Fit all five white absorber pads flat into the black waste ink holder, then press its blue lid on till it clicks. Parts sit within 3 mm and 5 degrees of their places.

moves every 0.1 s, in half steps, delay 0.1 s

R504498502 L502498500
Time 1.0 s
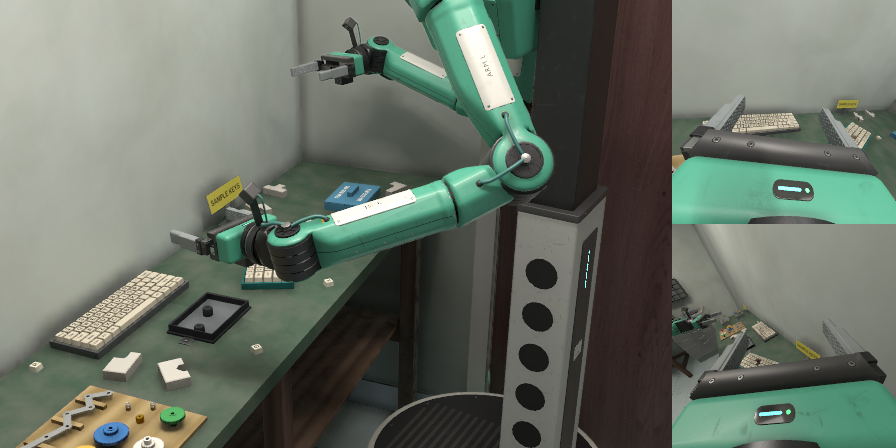C524 R481619739418507443443509582110e599637717 L440644576426507567567499574110e569615559

R504496500500502500500 L500506496498502496500
R506494499500504500500 L495516491493506491500
R508490497500508502500 L490530481488508485500
R510482497502512502500 L487544475486512479500
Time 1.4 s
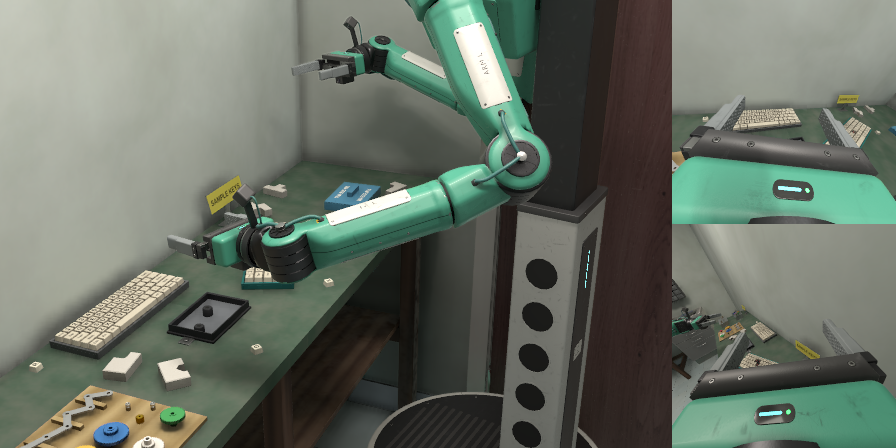C524 R482618739417507444445509583110e599637716 L439646574428513569569498572110e567613556

R514476498502518502500 L485552470481514478500
R518472498502522502500 L483552470479514478500
R516476498502518502500e532500478 L487536477484510484500
R510488501500508502500e546502535 L497514490491504493500
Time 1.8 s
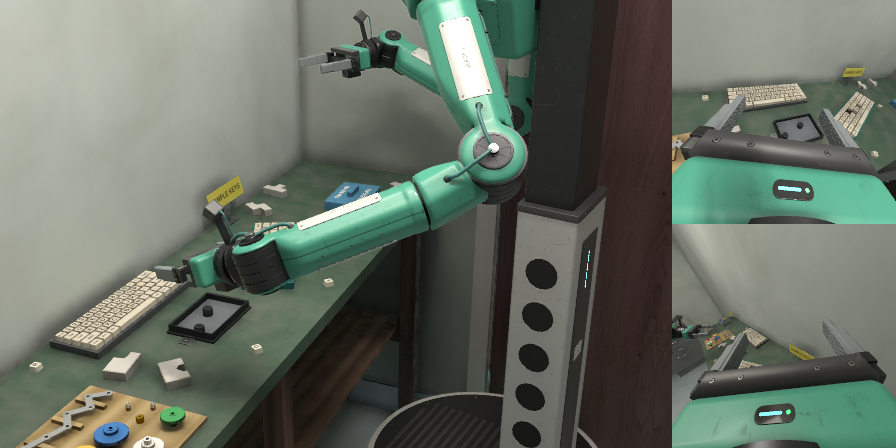C524 R484613738410507457457507590110e603637708 L435658568439533572576496565110e556608545

Re553502575
Re552496587
R504500504500500500500e546492587 L504496502500500500500
R502500500e542486590 L502498500
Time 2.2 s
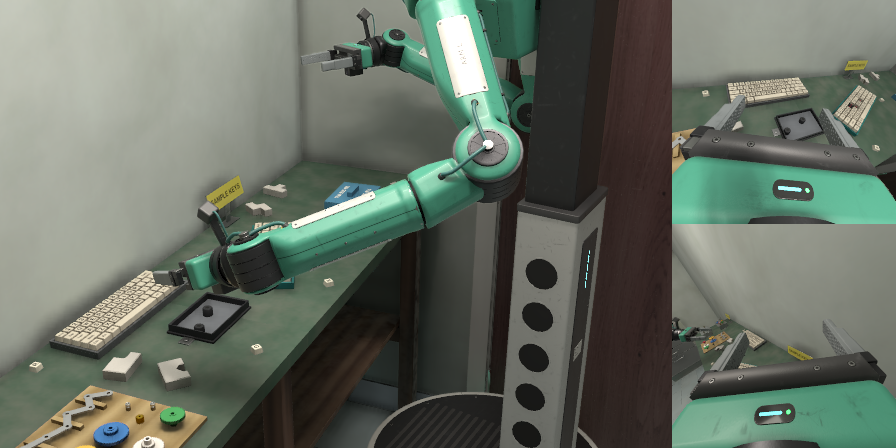C524 R485612738410507458458507591110e614637721 L435658567440535572576496565110e554606543

R502498498
hold
hold
hold
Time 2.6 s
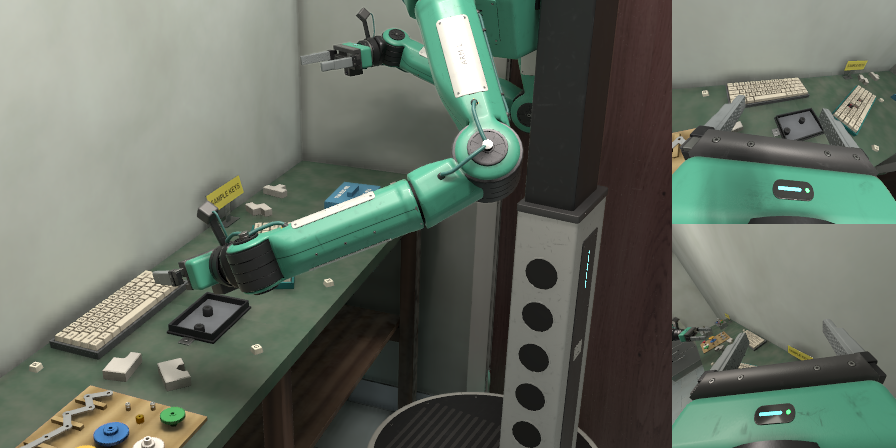C524 R485612738409507458459507591110e614637721 L435658567440535572576496565110e554606543

hold
R502498500 L502498500
R500488498500498504500e501500512
R495470494503498512500e501498526
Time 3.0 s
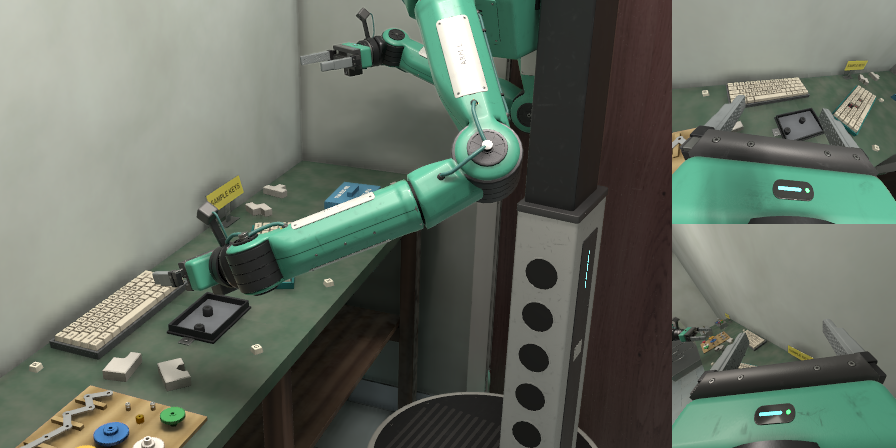C524 R484612738409507458459507591110e614637721 L435659567440535572576496565110e554606543

R491450493506498517500e501496542
R489432495507498523500e499492563
R504504514498500500500
hold
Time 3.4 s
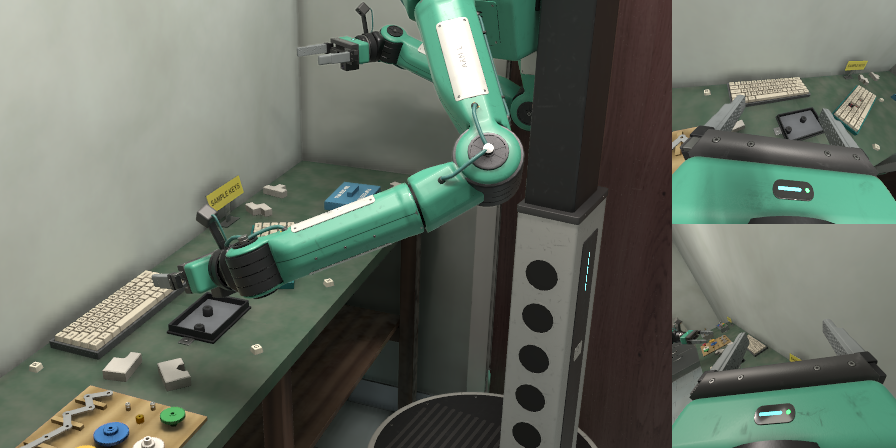C524 R483607734410502457457503590110e614636725 L435659566440535572576496565110e554606542

hold
R503504512
hold
R503500508
Re488502481
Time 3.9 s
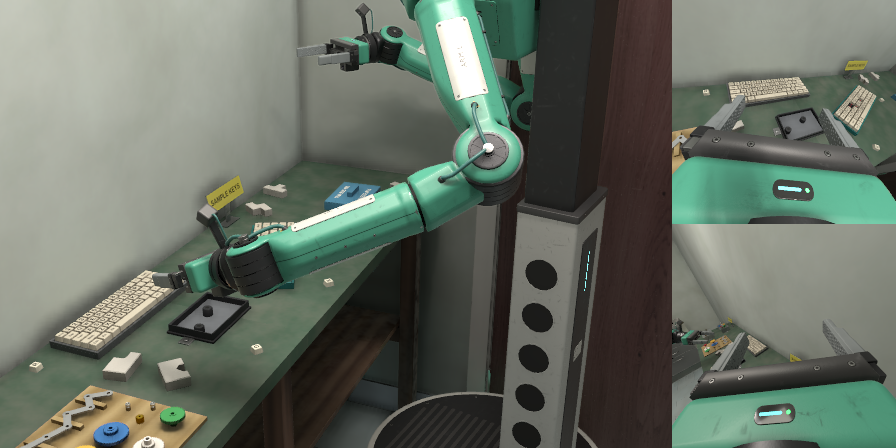C524 R483607734410502457457503590110e614636725 L435659566440535572576496565110e554606543

Re483502470
Re483502470
hold
hold
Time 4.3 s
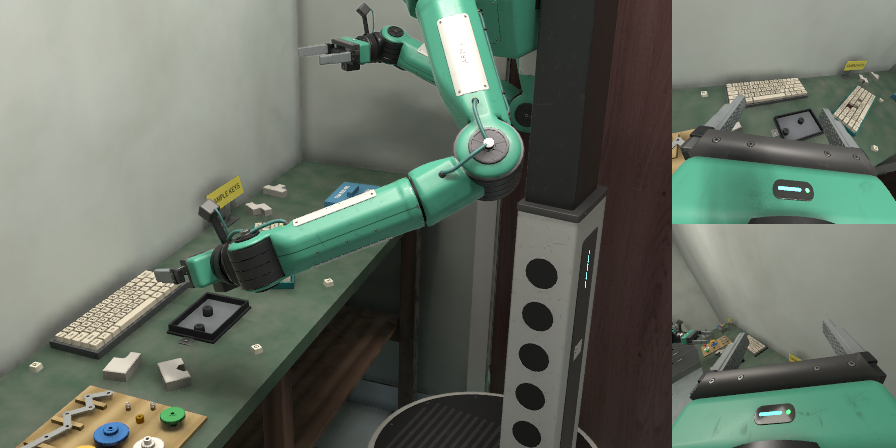C524 R483608736410501457457504590110e612637720 L435658568440535572576496565110e554606543

hold
hold
hold
hold
